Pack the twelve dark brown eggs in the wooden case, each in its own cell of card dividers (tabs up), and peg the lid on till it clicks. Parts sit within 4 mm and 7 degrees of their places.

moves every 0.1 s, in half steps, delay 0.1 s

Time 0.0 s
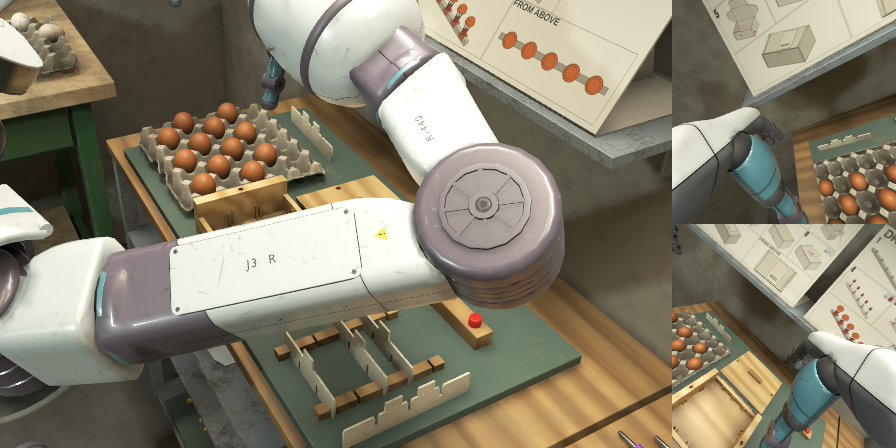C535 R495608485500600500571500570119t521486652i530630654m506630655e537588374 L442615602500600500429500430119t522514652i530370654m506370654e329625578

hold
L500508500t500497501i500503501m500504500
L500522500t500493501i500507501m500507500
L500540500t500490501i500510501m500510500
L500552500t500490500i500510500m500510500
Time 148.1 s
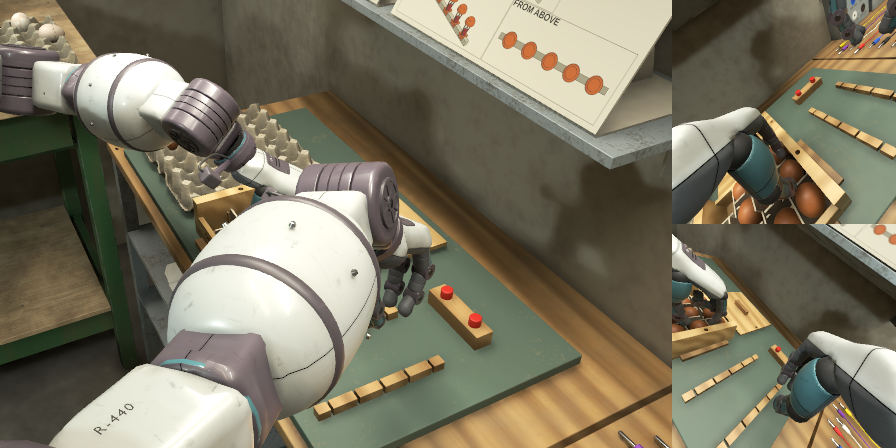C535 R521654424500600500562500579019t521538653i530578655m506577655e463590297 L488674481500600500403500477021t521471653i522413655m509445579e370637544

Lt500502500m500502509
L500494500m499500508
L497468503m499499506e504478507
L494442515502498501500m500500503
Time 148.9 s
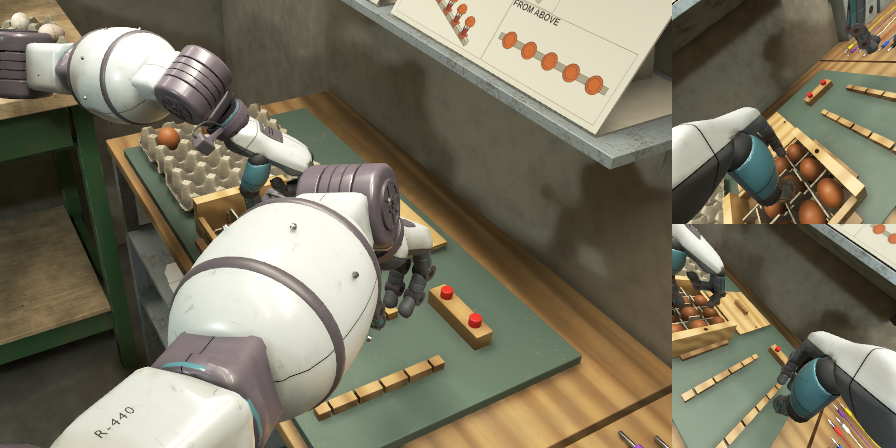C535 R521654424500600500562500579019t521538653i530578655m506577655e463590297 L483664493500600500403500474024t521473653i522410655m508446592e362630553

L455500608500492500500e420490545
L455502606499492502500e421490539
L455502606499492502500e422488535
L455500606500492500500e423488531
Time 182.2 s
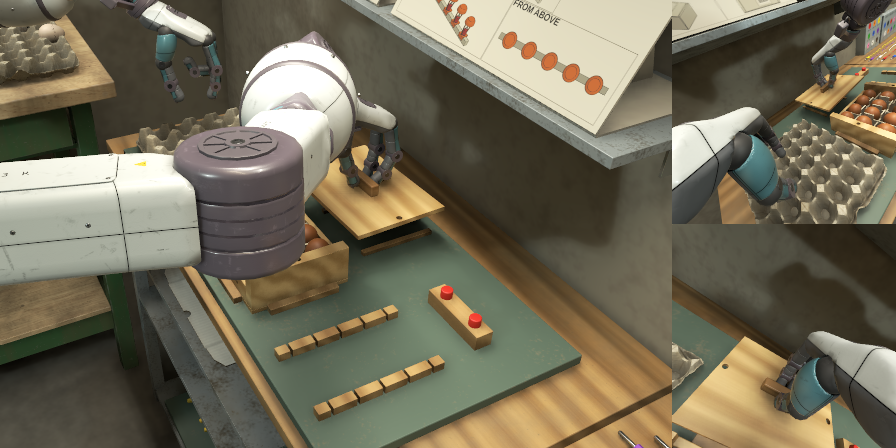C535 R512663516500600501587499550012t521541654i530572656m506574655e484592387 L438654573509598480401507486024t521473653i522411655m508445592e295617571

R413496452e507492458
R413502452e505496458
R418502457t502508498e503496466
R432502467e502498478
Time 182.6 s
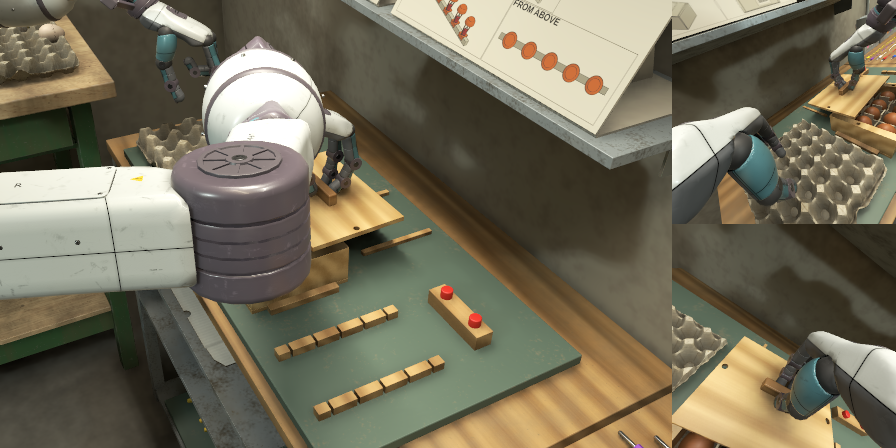C535 R494662507501600501587499550012t521540654i530572656m506574655e485590378 L438653573510598480401507486024t521473653i522411655m508445592e295617571

R451506474e502500486
R475504487
R493506496
R500506500
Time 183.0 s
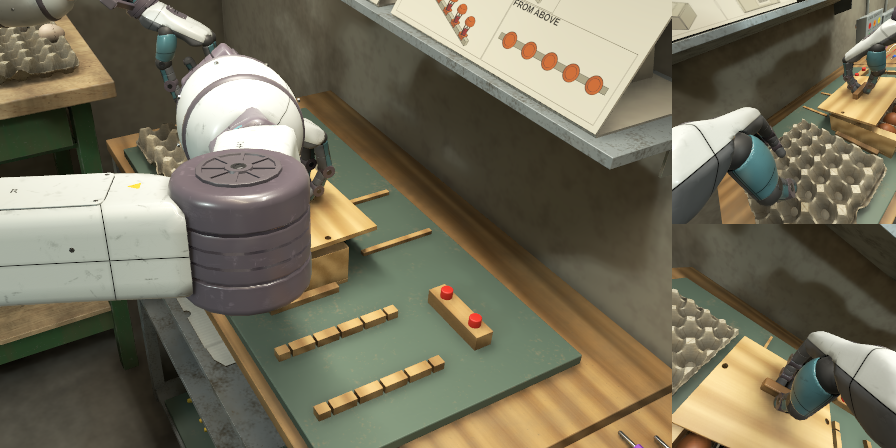C535 R487664503500600501587500550012t521540654i530572656m506574655e485591376 L438654573509598480401507486024t521473653i522411655m508445592e295617571

hold
hold
R500500500
R500500500500502500500
hold
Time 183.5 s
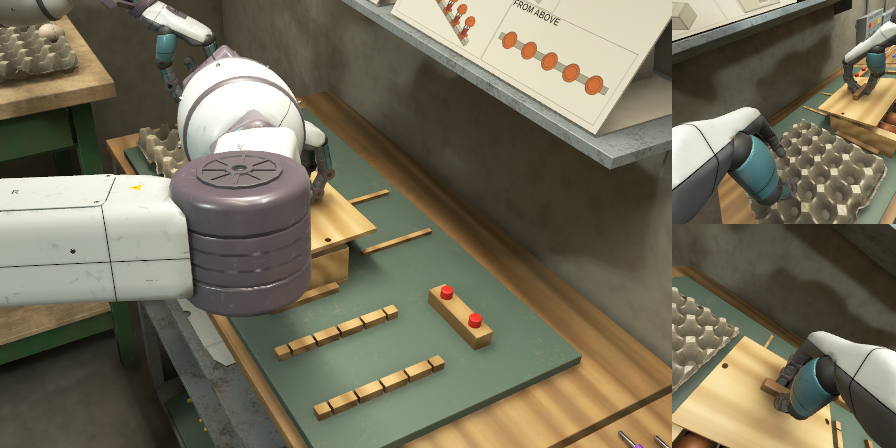C535 R488664503500600500587500549012t521540654i530572656m506574655e485591376 L438654573509598480401507486024t521473653i522411655m508445592e295617571

hold
R484500491
R465500482501502498500
R459500477501504498500e500498492
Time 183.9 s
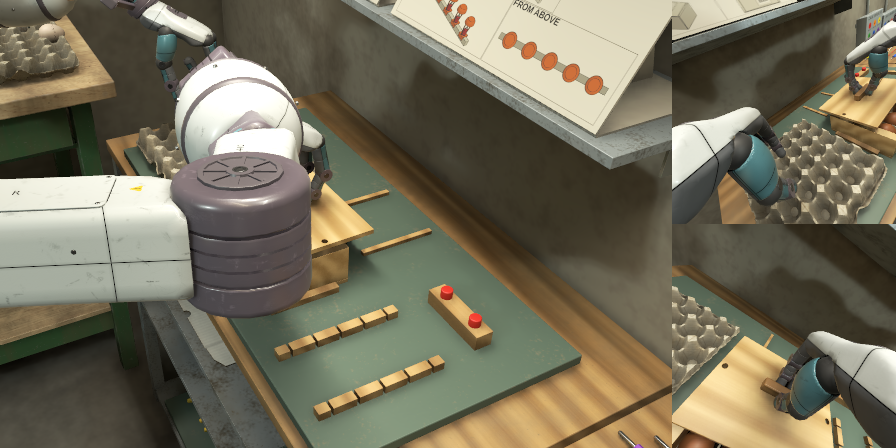C535 R484665501500600501587499549012t521540654i530572656m506574655e485592376 L438654573509598480401507486024t521473653i522411655m508445592e295617571

R461500477501504498500e500496492
R470506482501504498500e500500494
R476512487e500506500
R489514495e499508502
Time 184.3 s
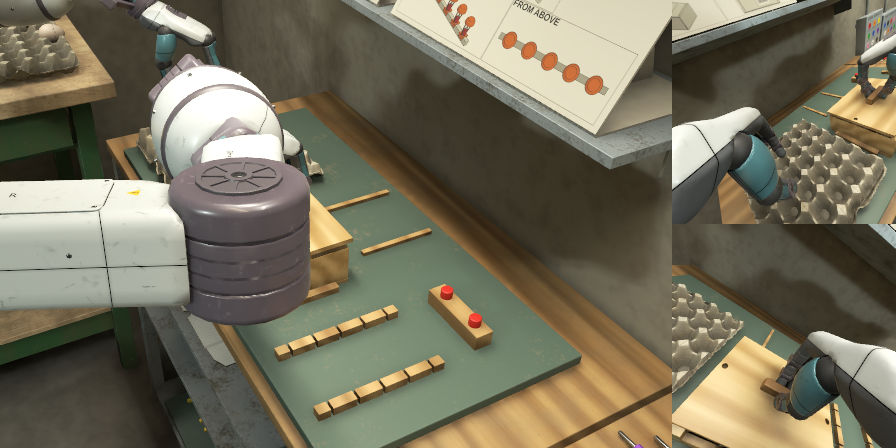C535 R478666498502600502589498546012t521540654i530572656m506574655e485592374 L438653573509598480401507486024t521473653i522411655m508445592e295617571

R496512499e501506504
R500504500
hold
hold
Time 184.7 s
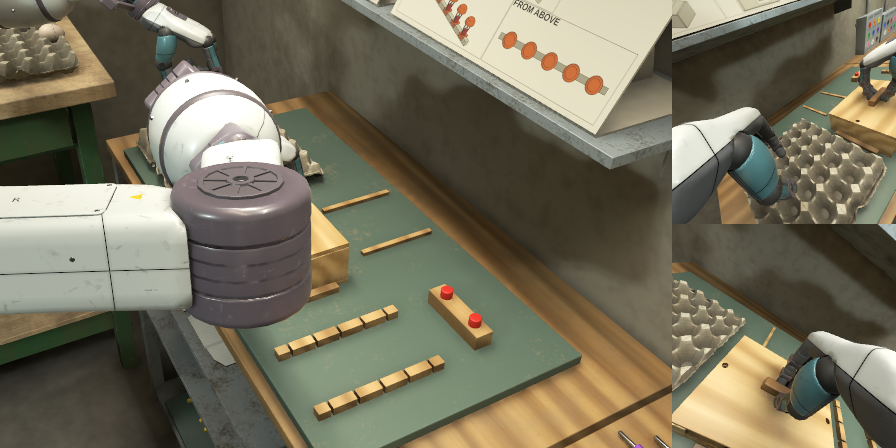C535 R477667497502600501589498546012t521540654i530572656m506574655e485593374 L438653573509598480401507486024t521473653i522411655m508445592e295618571

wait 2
Rt501506499i500496499m500499500
Rt500501500i500499500
R502502501t500499500i500501500m500501500
hold
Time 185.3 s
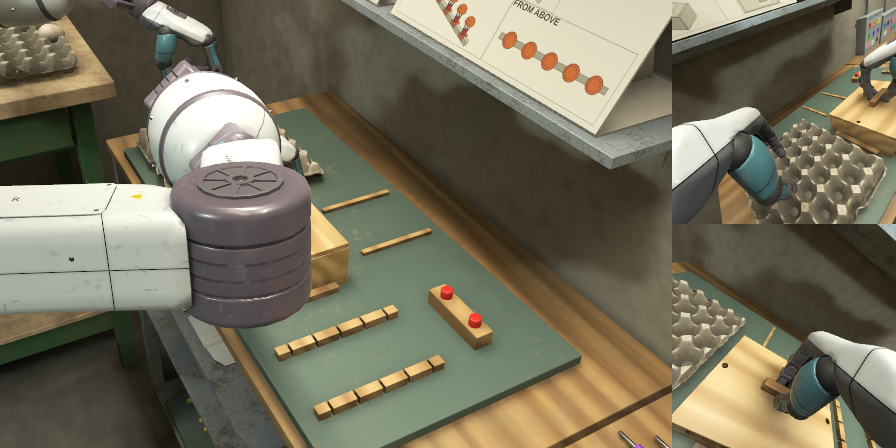C535 R477667497502600501589498546013t521539654i530572656m506574655e485593375 L438654573509598480401507486024t521473653i522411655m508445592e295618571

Rt500499500i500501500m500502500
Ri500501500
Rt500496500i500504500m500504500
Rt500492499i500508499m500507500
Rt501489499i500510499m500509500
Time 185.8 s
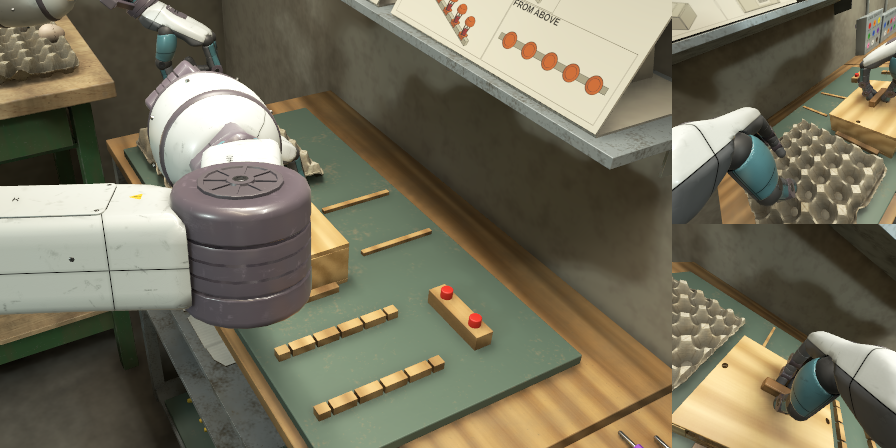C535 R477667497501600501589498546019t521537654i530576656m505578655e485593375 L438654573509598480401507486024t521473653i522411655m508445592e295618571

Rt501491499m500505500
Rt501494500i500503500
Rt500498500
R502492499t500502500
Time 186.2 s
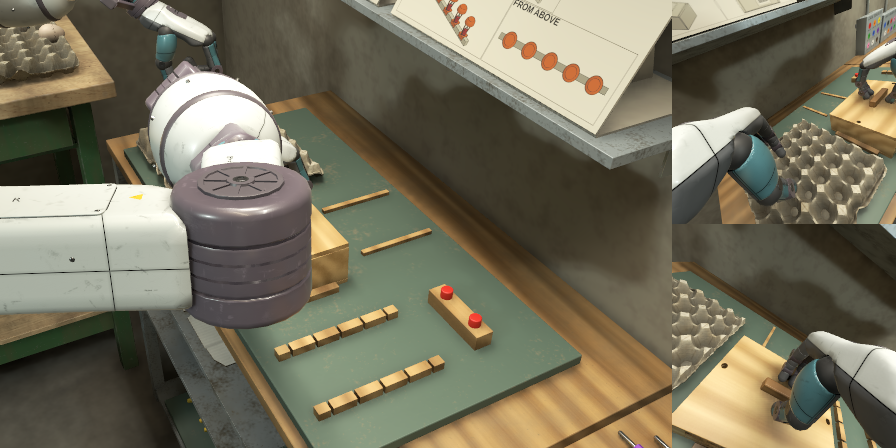C535 R477668497501600501589498546036t522528653i530584655m505584655e485593375 L438654573509598480401507486024t521473653i522411655m508445592e295618571

R509468496t499503500
R526450488t499504501
R555458473e499474456
R583478462t500502500e499482442
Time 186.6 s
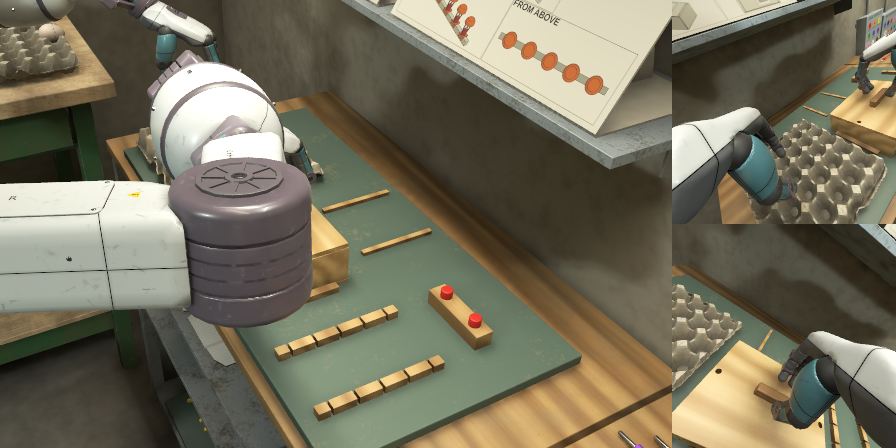C535 R481661496502600501589498546033t521531654i530584655m505584655e485589370 L438654573509598480401507486024t521473653i522411655m508445592e295617571

R597492456499498502500e498492437
R600504452e499504444
R601498457e497504448
R597498456e496500453
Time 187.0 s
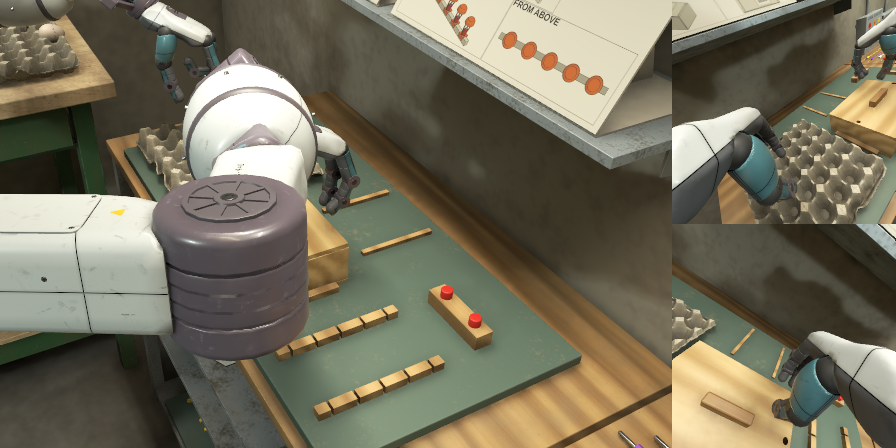C535 R501659486501600500588499547031t521532653i530584655m505584655e485588357 L438654573509598480401507486024t521473653i522411655m508445592e295618571

R597496456500498500500
R597500454
R599502454
R599500456e496502470
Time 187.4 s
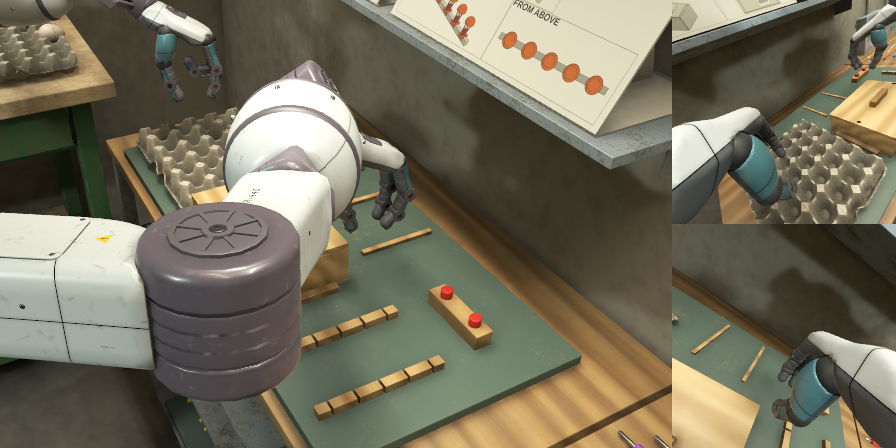C535 R521659477500600500588500548031t521532653i530584655m505584655e484589349 L438654573509598480401507486024t521473653i522411655m508445592e295617571

R597500456500498500500e496496476
R592508458e496500482
R576530464
R555556473
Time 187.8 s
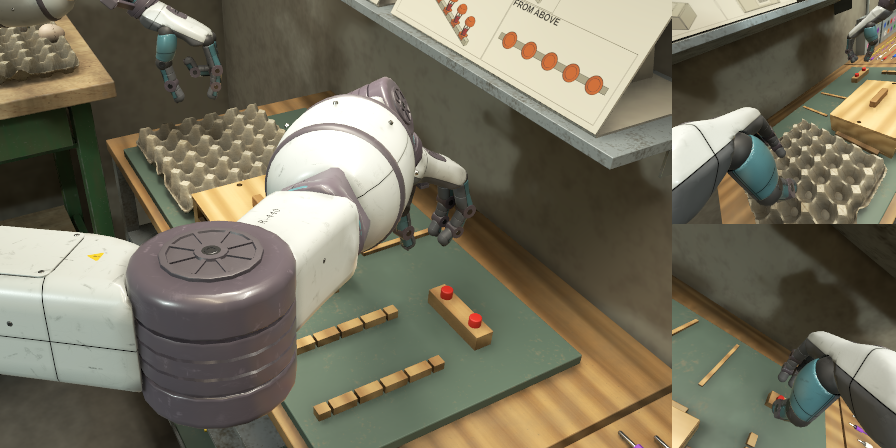C535 R542660468500600500587500549031t521532653i530584655m505584655e484590346 L438653573509598480401507486024t521473653i522411655m508445592e295617571

R528560487
R509548496
R499530502
R498514501
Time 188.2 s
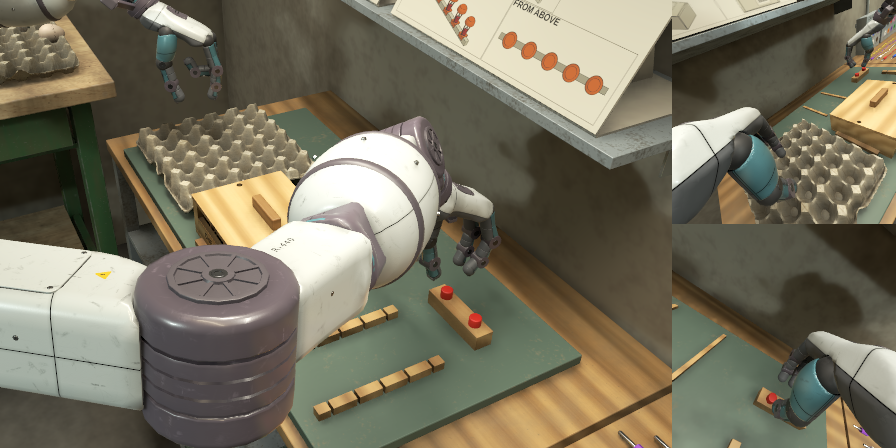C535 R547671466499600500587501549031t521532653i530584655m505584655e484595346 L438654573509598480401507486024t521473653i522411655m508445592e295617571

R498504501
hold
R500502500
R500502500
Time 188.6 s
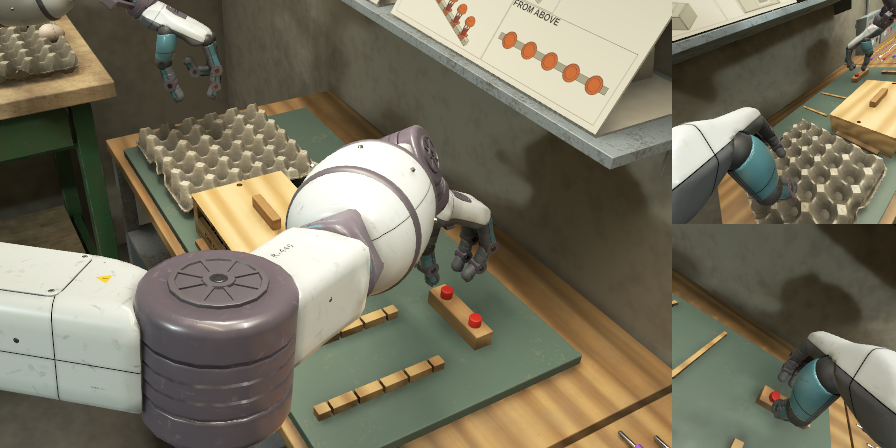C535 R547672466500600500587500549031t521532653i530584655m505584655e484595346 L438654573509598480401507486024t521473653i522411655m508445592e295617571

hold
hold
R500518500t500501500i500498500m500499500
R502536501t500504500i500495500m500495500e502508509
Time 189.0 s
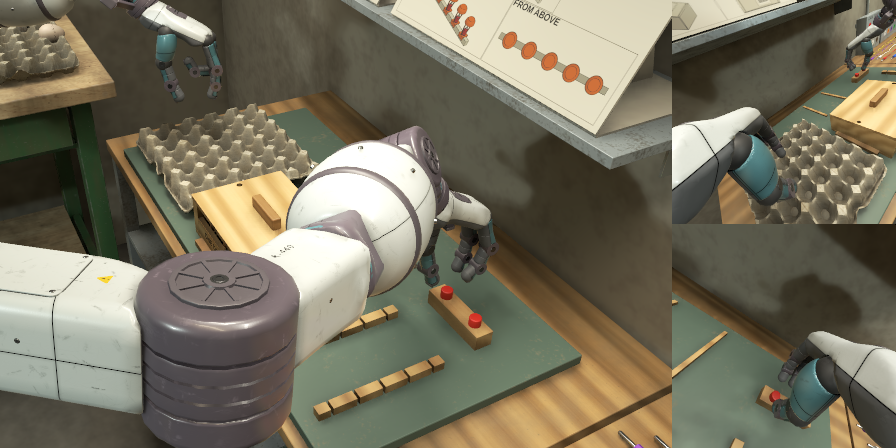C535 R547673466500600500587500549031t521532653i530584655m505584655e484596346 L438654573509598480401507486024t521473653i522411655m508445592e295617571

R502544501t500505500i500494500m500494500
R502534501t500505500i500493500m500494500
R500520500t500504500i500493500m500494500
R500506500t500504500i500493500m500494500
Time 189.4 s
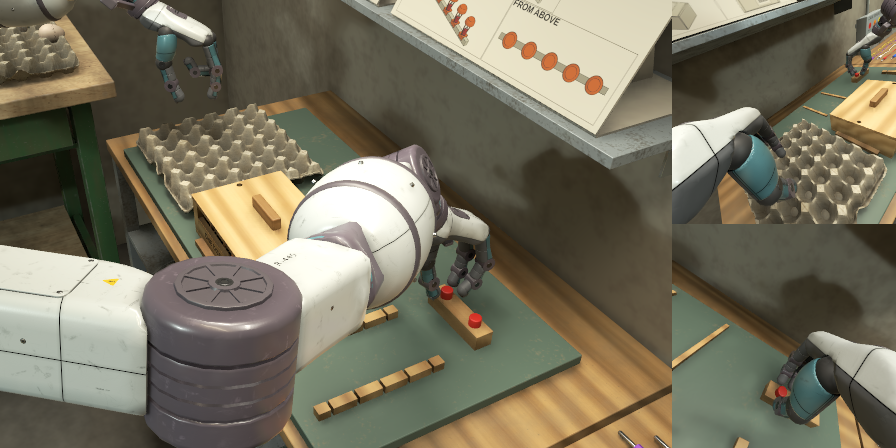C535 R547681466500600500587500549019t521537653i530576655m505577655e484598348 L438654573509598480401507486024t521473653i522411655m508445592e295617571

Rt500504500i500493500m500494500
Rt500504500i500498499m500494500
Rt500505500m500494500
Rt500499500m500494500
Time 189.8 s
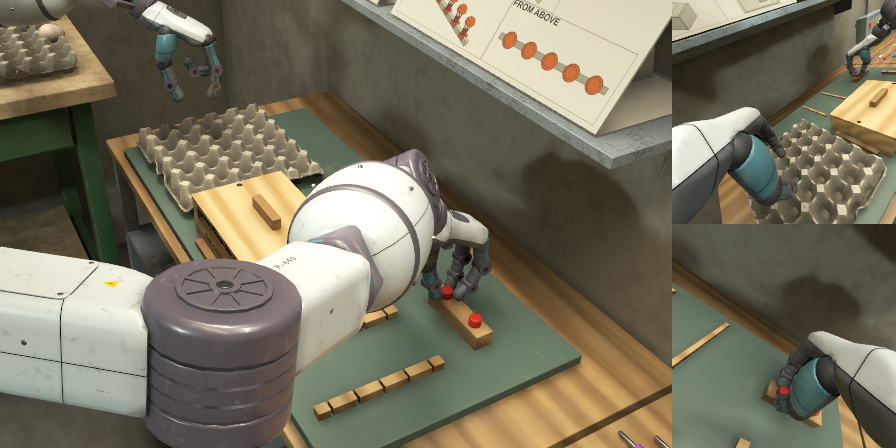C535 R547681466500600500587500549011t522541654i530574656m505570655e484598348 L438654573509598480401507486024t521473653i522411655m508445592e295617571

R499502498t500504499i499492499m500499499
Rt500508497i499490498m501499498
Rt501513496i500489497m501498498
hold
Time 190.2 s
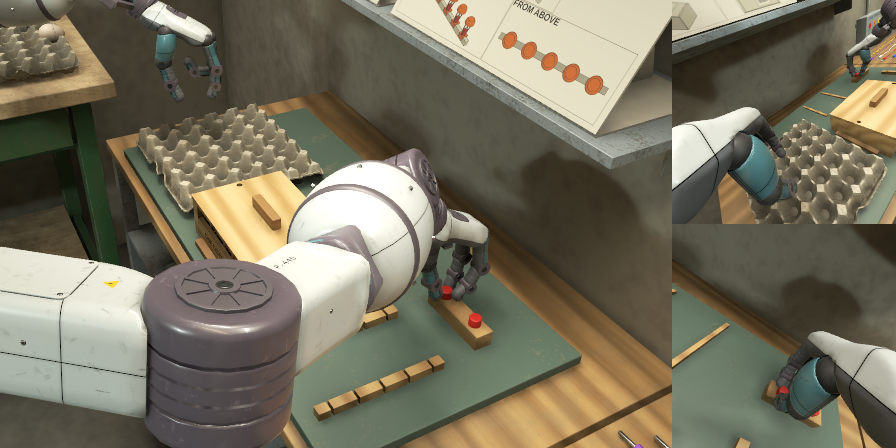C535 R547680466500600500587500549009t521542653i530572656m506570655e484598348 L438654573509598480401507486024t521473653i522411655m508445592e295617571

Rt501511497m500496498
Rt501510497i499491497
R498498499
R498474499
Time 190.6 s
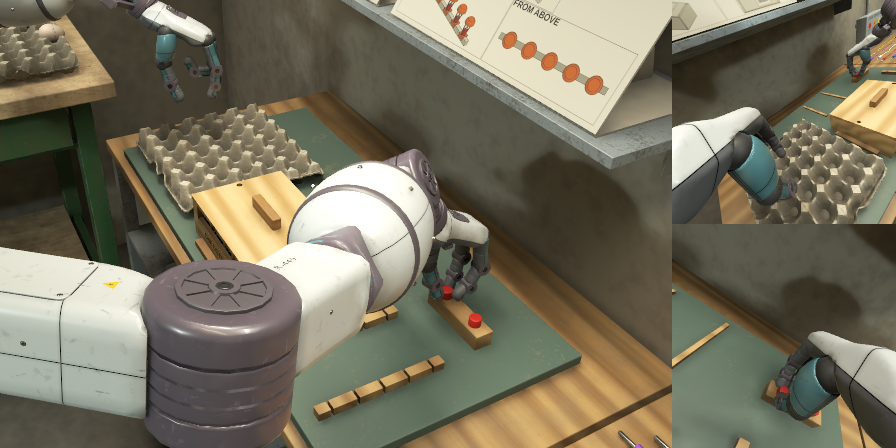C535 R547681466500600500587500549008t521542653i531571656m506569654e484598347 L438654573509598480401507486024t521473653i522411655m508445592e295617571

R498444499
R498412499e499460489
R492402500t501507498i499493497m500498499e499456489
R466414503t502508498e496460482
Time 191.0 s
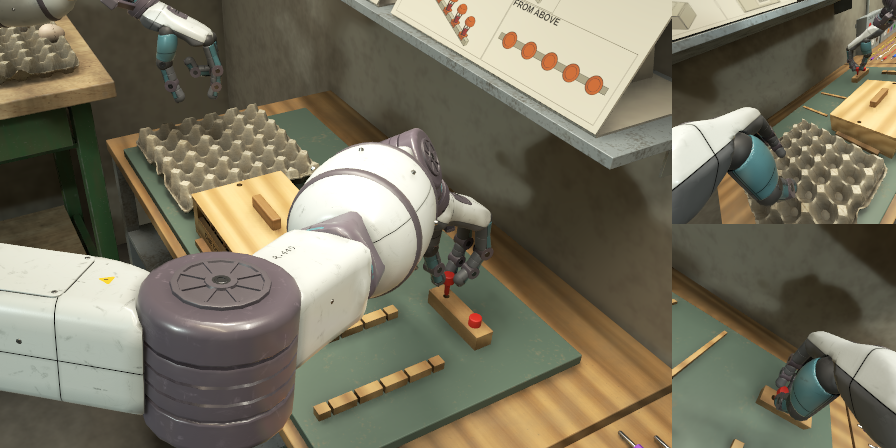C535 R547668466500600500587500549008t521542653i530571655m506569654e483592345 L438653573509598480401507486024t521473653i522411655m508445592e295617571

R436442508e496474482
R412468512t502510498i500492498e495482480
R399490512i500491498m501497499e497490489
R395500513t502511497i499491497
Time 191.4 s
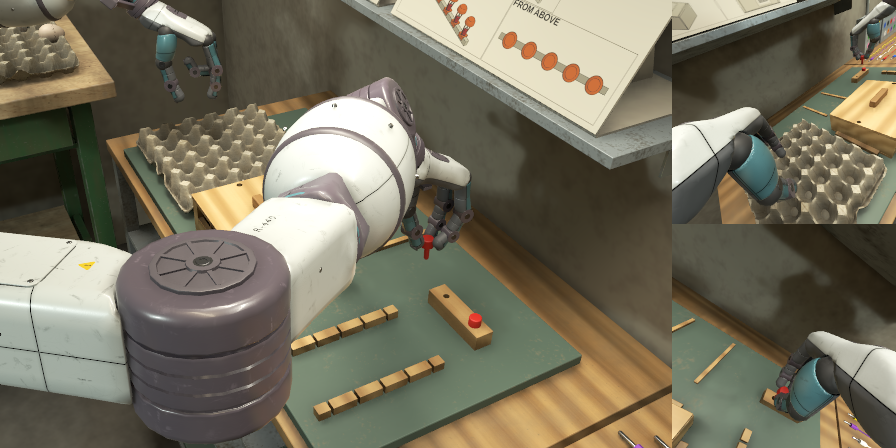C535 R532657468501600500587499549008t521542653i530572655m505569654e483588342 L438654573509598480401507486024t521473653i522411655m508445592e295617571

R395502513i499491497
R395504513
R395502513500500500500e502496509
R397502514e503494511
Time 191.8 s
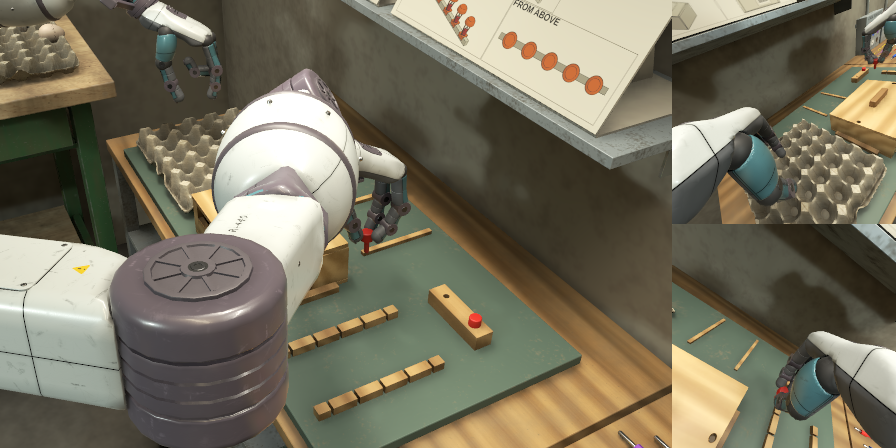C535 R510657470501600500587499549008t521542653i530571655m506569655e483588342 L438654573509598480401507486024t521473653i522411655m508445592e295617571

R403502513e504496516
R425506511e504500518
R448512507
R474514503
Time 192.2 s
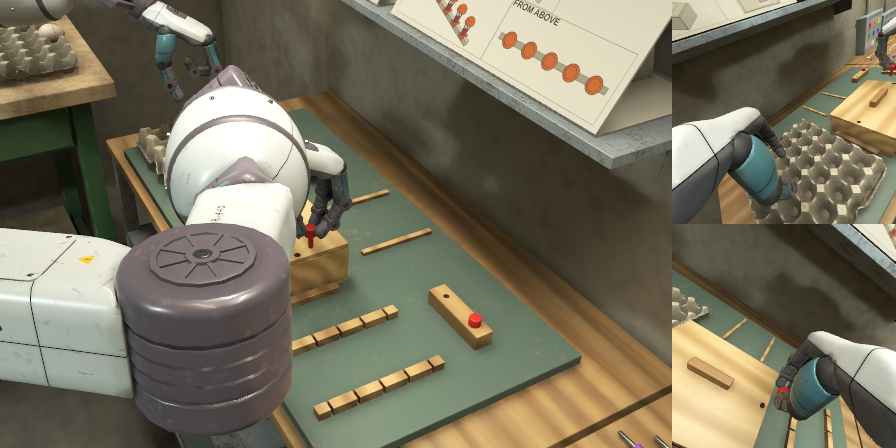C535 R492658472501600501587498549008t522542653i530571655m506569655e483588345 L438653573509598480401507486024t521473653i522411655m508445592e295617571

R491512502t501507498i499493498m500498499
R500506500
R500504500
hold
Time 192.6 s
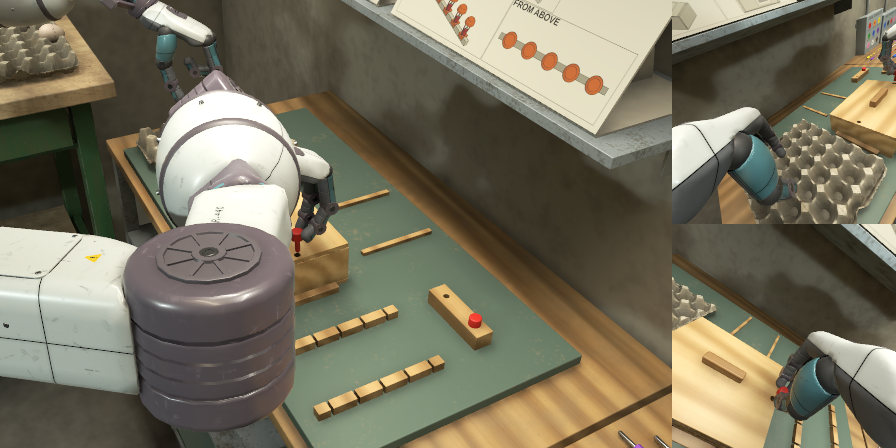C535 R490660473501600500587499549009t521541653i530571656m506569654e483589345 L438654573509598480401507486024t521473653i522411655m508445592e295617571

hold
hold
R501504502500498500500
R501508502500496500500
R501510502
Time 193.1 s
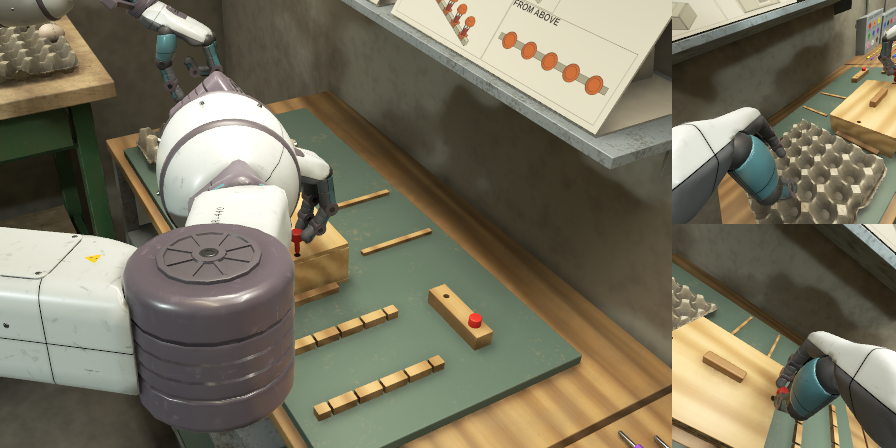C535 R490660473501600500587499549009t521541653i530571656m506569654e483589345 L438654573509598480401507486024t521473653i522411655m508445592e295617571

R500510500
R500510500
R500510500
R500508500
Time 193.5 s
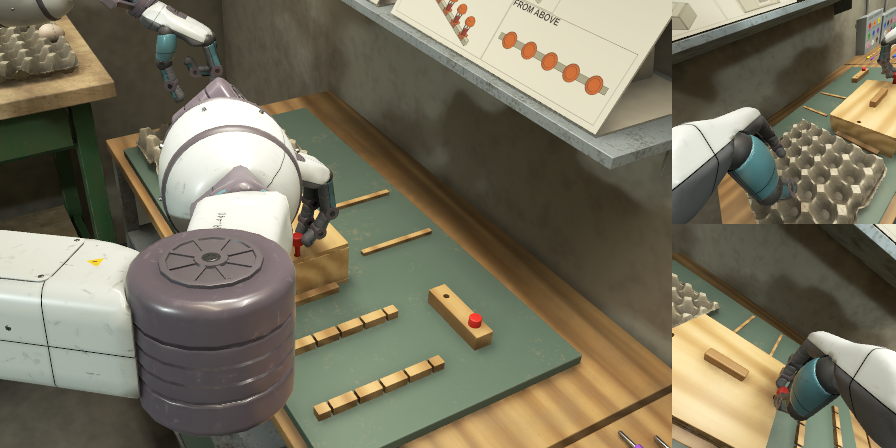C535 R490662473501600500586499550009t521541653i530571656m506569654e483590346 L438654573509598480401507486024t521473653i522411655m508445592e295617571

R500508500
R500508500
R500508500
Rt502509498
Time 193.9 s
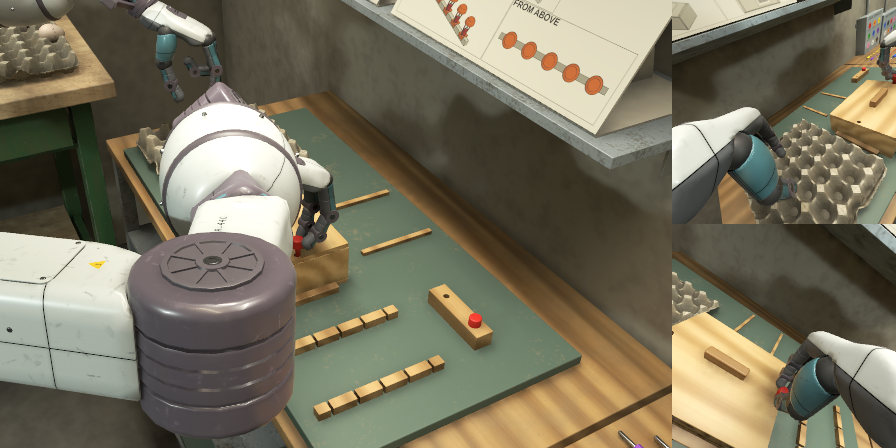C535 R490664473501600500586499550008t521541653i530571656m506569654e484591346 L438654573509598480401507486024t521473653i522411655m508445592e295617571

Rt502510497i500492497
Rt502511497i500491497m500498499
hold
R500500500
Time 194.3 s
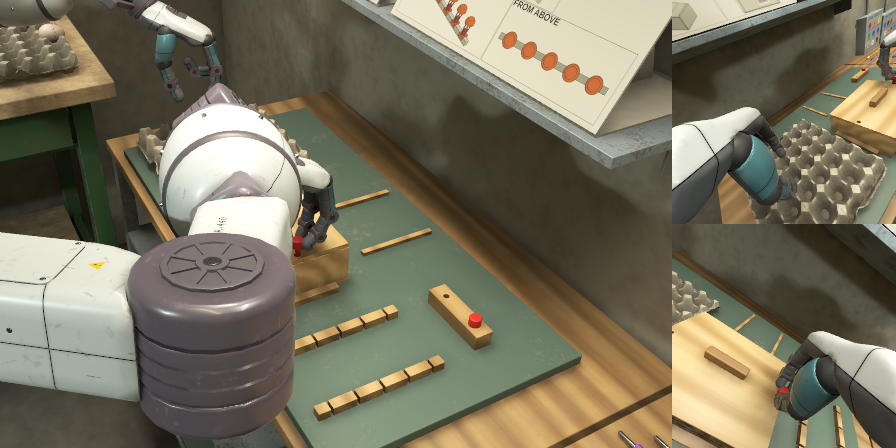C535 R490664473501600500586499550008t522542653i531571655m506569654e484591346 L438654573509598480401507486024t521473653i522411655m508445592e295617571

hold
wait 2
Rt502509497i499493497
Rt501504499i500497499m500499500
Rt500499500i500501500m500501500
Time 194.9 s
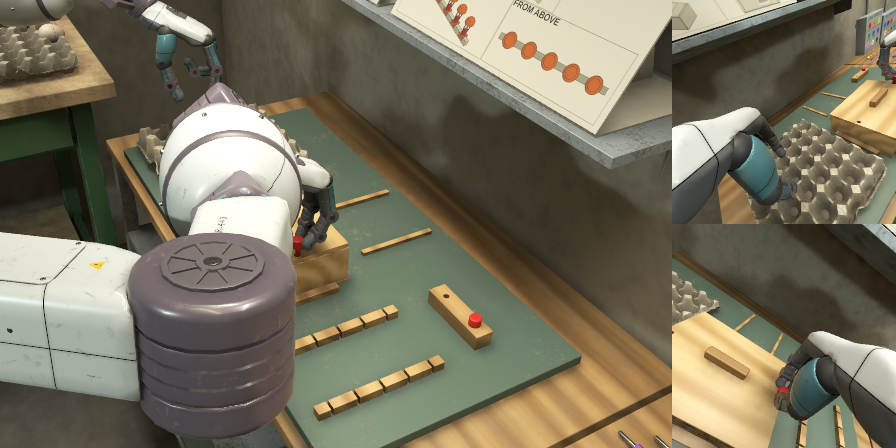C535 R490664473501600500586499550009t522541653i531572655m506569654e484591346 L438654573509598480401507486024t521473653i522411655m508445592e295617571

hold
Rt500499500i500501500m500501500
Rt500499500m500501500
Rt500498500i500502500m500503500
Rt500494500i500507499m500509500
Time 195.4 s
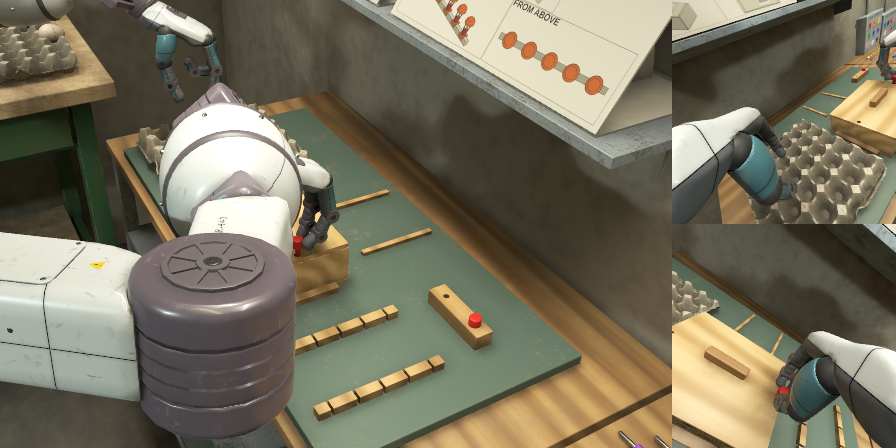C535 R490664473501600500586499550013t521539653i531574656m505571654e484591346 L438654573509598480401507486024t521473653i522411655m508445592e295617571

Rt500493500i499509499m500510500
Rt500496500i499506499m500507500
Rt500499500i499502500
R500488500t500502500i500499500
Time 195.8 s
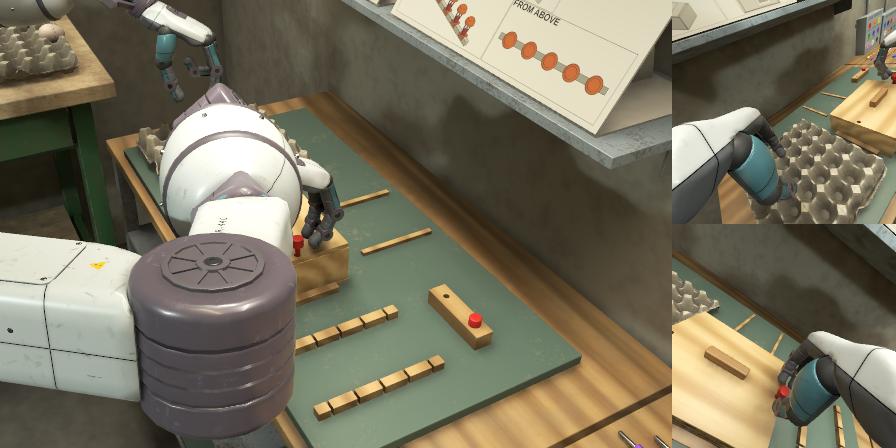C535 R490664473501600500586499550027t521534653i530581654m505581654e484591346 L438654573509598480401507486024t521473653i522411655m508445592e295617571

R501474498
R503472490
R502480484499500502500
R502488486
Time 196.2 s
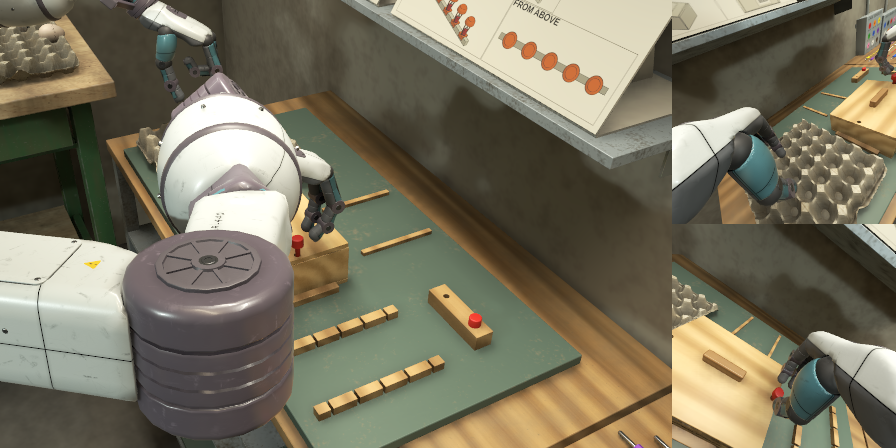C535 R490659471500600500586500550025t521535653i530580654m505581654e483589343 L438654573509598480401507486024t521473653i522411655m508445592e295617571

hold
hold
hold
hold
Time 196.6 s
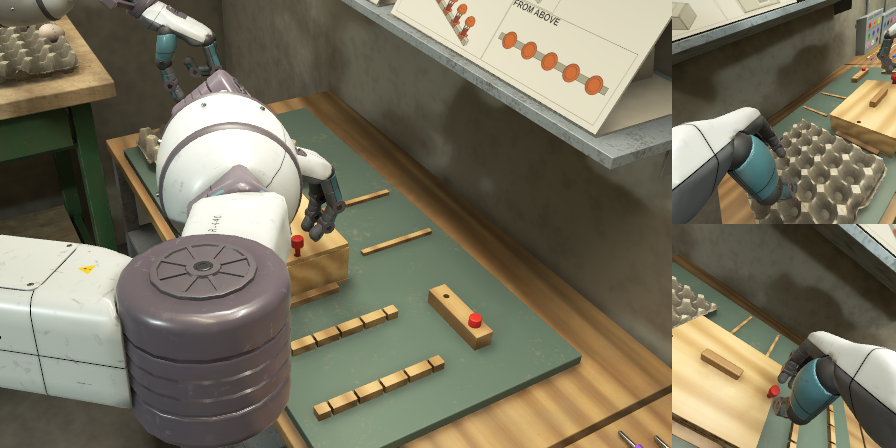C535 R490659471500600500586500550025t521535653i530580654m505581654e483589343 L438654573509598480401507486024t521473653i522411655m508445592e295617571

R500502500m500499500
R499502502500502500500t500504500i500496500m500496500
R499504502t500505500m500495500
Ri500495500m500495500
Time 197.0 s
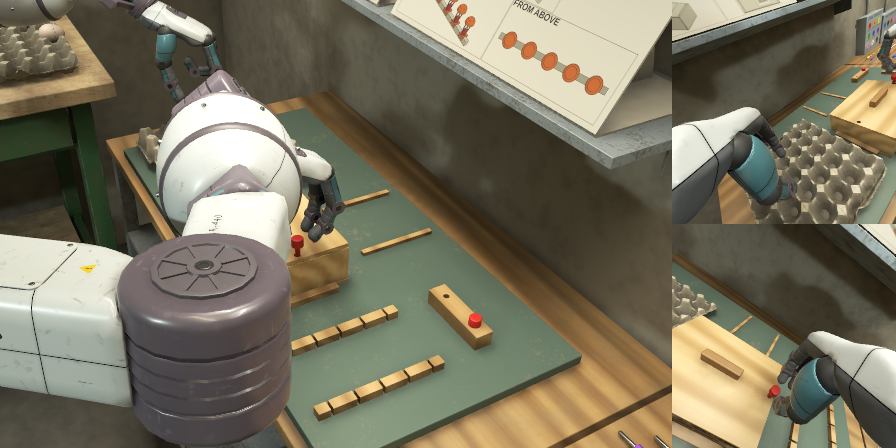C535 R490659471500600500587500549019t521538653i530577655m505577654e483589343 L438654573509598480401507486024t521473653i522411655m508445592e295617571

R500502500t500504500i500495500m500495500
R500502500t500504500i500495500m500495500
Rt500504500i500495500m500495500
R500502500t500504500i500495500m500495500
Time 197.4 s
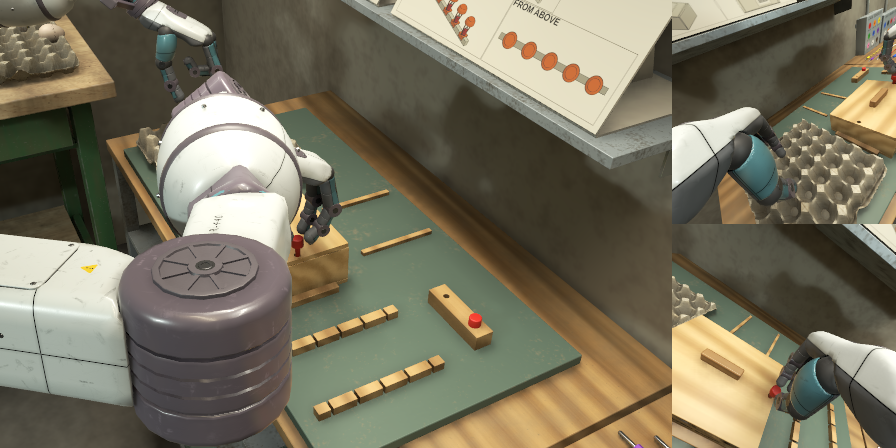C535 R490659471500600500587500549008t522543653i530571655m505571654e483590343 L438654573509598480401507486024t521473653i522411655m508445592e295617571

R500504500t500504500i500495500m500495500
R500506500t500504500i500495500m500495500
R500508500t500504500i500496500
R499512498t500504500
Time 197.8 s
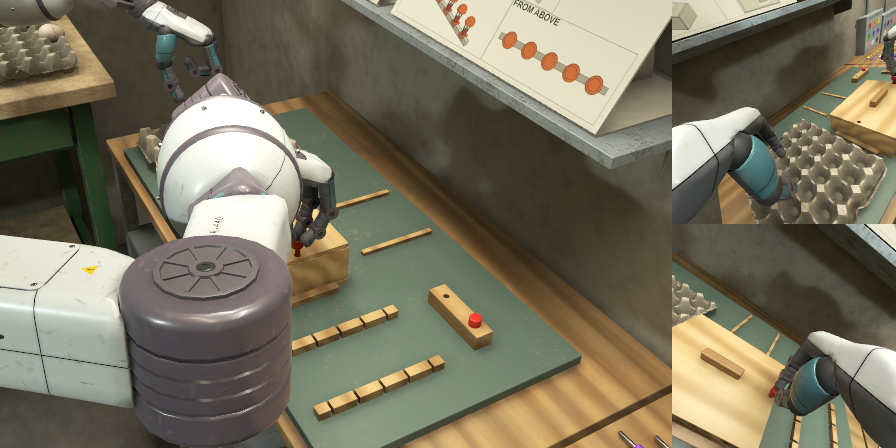C535 R490660471500600500587500549000t522548653i530566655m505565655e483590343 L438654573509598480401507486024t521473653i522411655m508445592e295617571

R499516498t500502499i500497499m500499499
R499520498t501510496i499493497m501496498e500504500
R501522498t501512496i499492497e500502500
R501520498t500504499i500498499m500499500
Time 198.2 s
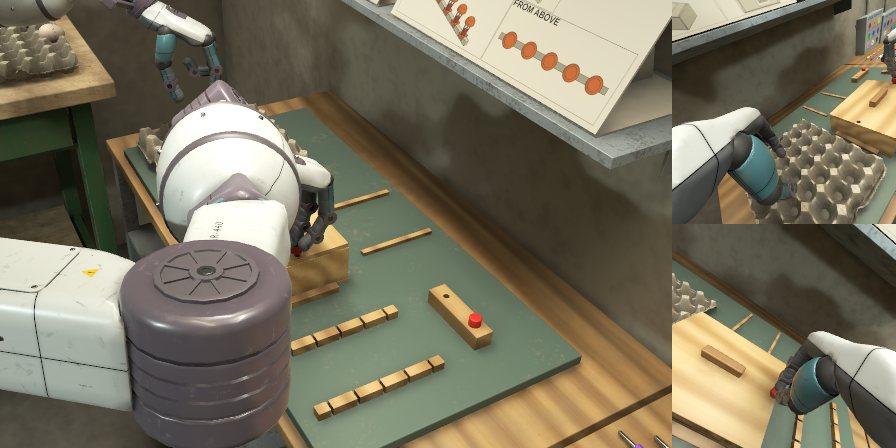C535 R490662471500600501587499550000t521550652i529563654m506562653e483590343 L438653573509598480401507486024t521473653i522411655m508445592e295617571

R499526498t500502500i500499500m500501501
R499528498
R499532498t501502499i500499500
R501532498
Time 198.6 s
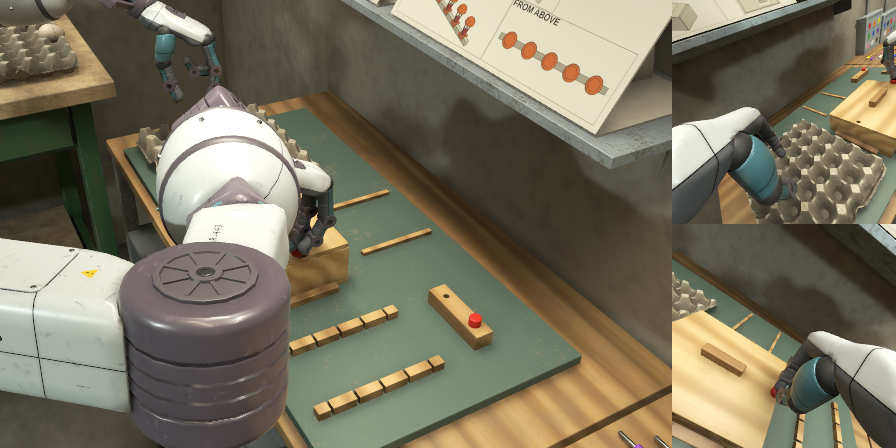C535 R491664471501600501587499549000t521549653i530563654m506563654e483592343 L438654573509598480401507486024t521473653i522411655m508445592e295617571

R499530498
R497534497
R497536497
hold
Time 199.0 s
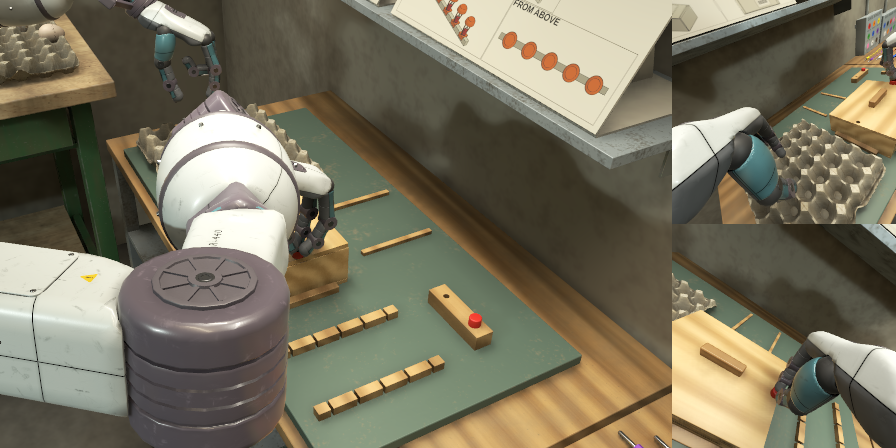C535 R491664471501600502587498549000t521548653i530562654m506563654e483592343 L437653572510598480401507486024t521473653i522411655m508445592e295617571

Rt500503499
Ri501501500
R497532497i501502500
R497514497t501498499i501507501m499505500
R499494498t500489500i501516502m499514501e501486502
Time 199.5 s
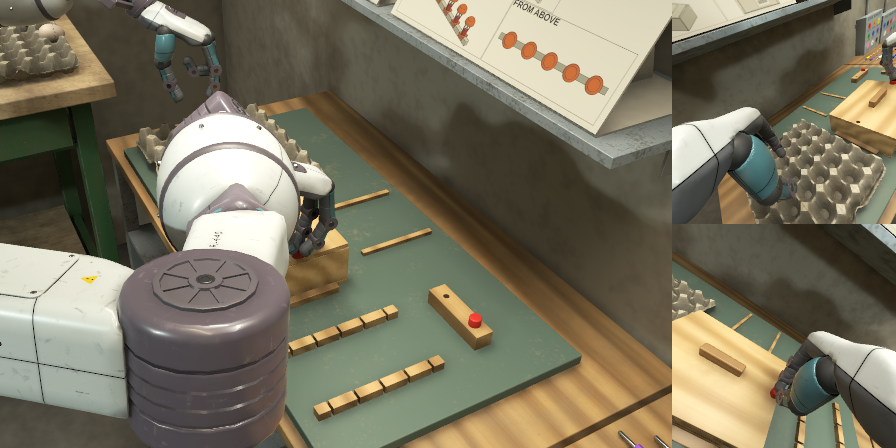C535 R491664471501600502587499549000t521548652i530564654m506564654e483592343 L438654573509598480401507486024t521473653i522411655m508445592e295617571

R516476494t500483501i501519502m500519501
R538462489t500486501i500517501m500515501
R566468478m500508500
R589486470e492492469
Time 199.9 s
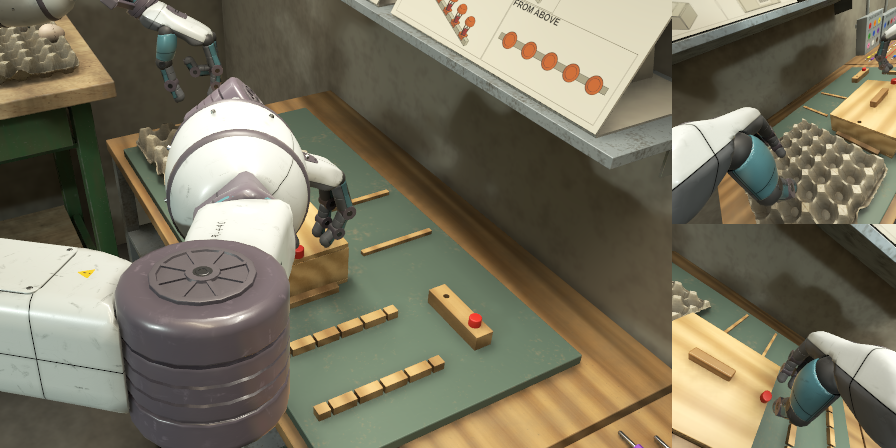C535 R498659469500600500587500550031t521532653i531584655m506583655e482589340 L438653573510598480401507486024t521473653i522411655m508445592e295617571

R602500467i499500500e492496469
R606502468t500501500e493498473
R603502470e495502480
R603500470i500499499e496502484
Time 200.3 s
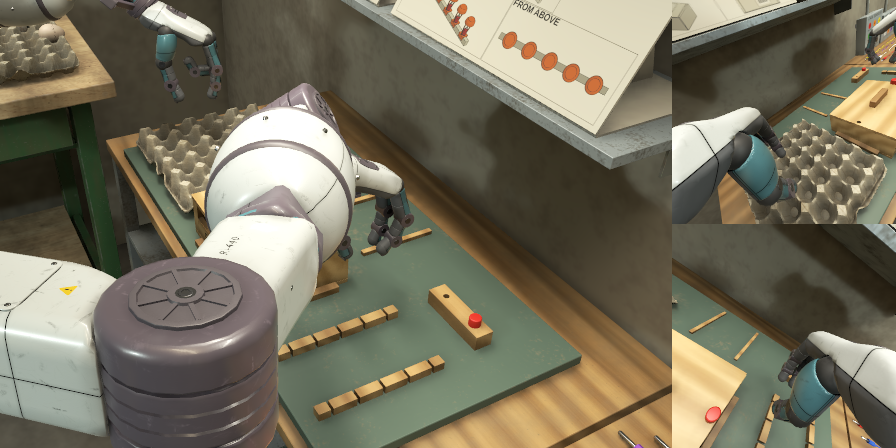C535 R520659462499600500587501550031t521532653i530584655m505584655e481589334 L438654573509598480401507486024t521473653i522411655m508445592e295617571

R602500467e497504489
R602498467501500498500e498500493
R601502469
R599506471
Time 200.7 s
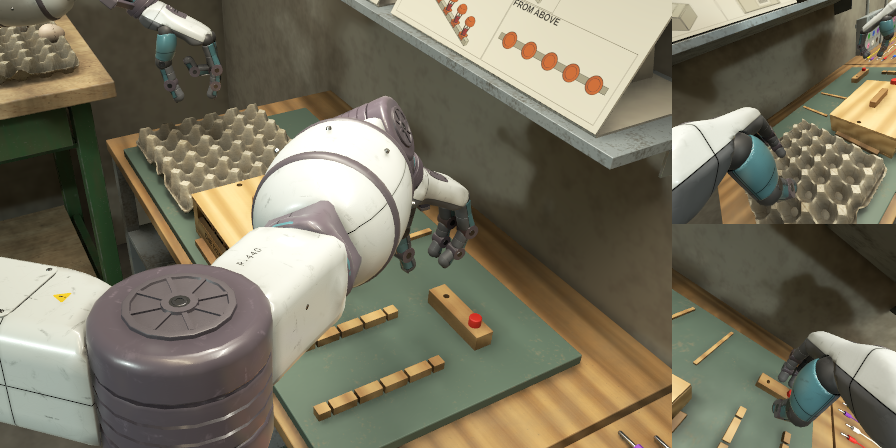C535 R541659455500600500587501550031t521532653i530583654m505584655e481589334 L438653573509598480401507486024t521473653i522411655m508445592e295617571

R583528475
R563550480
R534560488e503520511
R511554497
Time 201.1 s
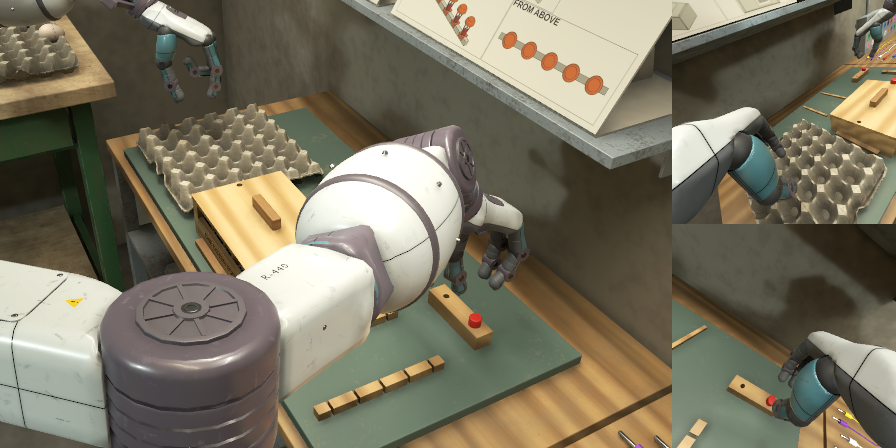C535 R555667451499600500587501550031t521532653i530583654m505584655e481593336 L438654573509598480401507486024t521473653i522411655m508445592e295617571

R499534502
R498518501
R499504502
R498504499
